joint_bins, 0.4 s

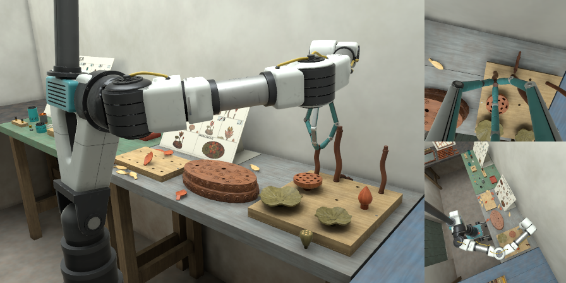R joints 102 36 -90 59 -88 94 -53, 704 -237 136, 0 0 -100, -25 -97 0, 9, tips 0 -11 199, 10 5 199, -9 5 199. Torso joints 248. Base. Camera -327 -885 543, 63 71 -31, 74 -67 -4

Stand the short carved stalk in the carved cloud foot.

130 128 128 127 128 130 128 42 128 137 123 116 121 120 140 121 120 128 128 128 128
